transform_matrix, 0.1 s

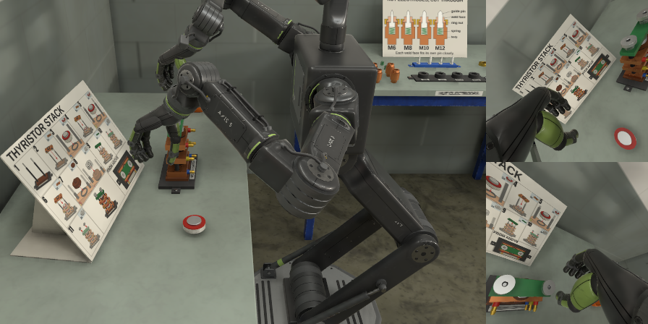R 436 -45 244, -3 -5 -100, 92 -40 -1, 39, tips 15 21 124, 21 75 125, 4 75 125, -12 77 122, -27 79 109. L 439 297 220, 2 7 -100, -91 42 1, 40, tips 15 -20 124, 21 -75 125, 4 -76 125, -12 -77 122, -28 -79 109. Base. Camera 290 1220 755, -3 -86 -51, -100 3 2
right matrix: 0.396 0.918 -0.027 0.436 0.917 -0.397 -0.045 -0.045 -0.053 -0.007 -0.999 0.244; gripper: 0.039; thumb: 0.015 0.021 0.124; index: 0.021 0.075 0.125; middle: 0.004 0.075 0.125; ring: -0.012 0.077 0.122; little: -0.027 0.079 0.109
left matrix: -0.418 -0.908 0.022 0.439 -0.906 0.419 0.068 0.297 -0.070 0.009 -0.997 0.220; gripper: 0.040; thumb: 0.015 -0.020 0.124; index: 0.021 -0.075 0.125; middle: 0.004 -0.076 0.125; ring: -0.012 -0.077 0.122; little: -0.028 -0.079 0.109
base: 0.000 0.000 0.000

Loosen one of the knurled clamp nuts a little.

right matrix: 0.420 0.907 -0.030 0.436 0.906 -0.421 -0.046 -0.036 -0.054 -0.008 -0.999 0.235; gripper: 0.044; thumb: 0.015 0.017 0.124; index: 0.021 0.077 0.125; middle: 0.004 0.076 0.125
left matrix: -0.417 -0.909 0.021 0.438 -0.906 0.417 0.067 0.297 -0.070 0.009 -0.998 0.221; gripper: 0.043; thumb: 0.015 -0.018 0.124; index: 0.021 -0.076 0.125; ring: -0.012 -0.076 0.122
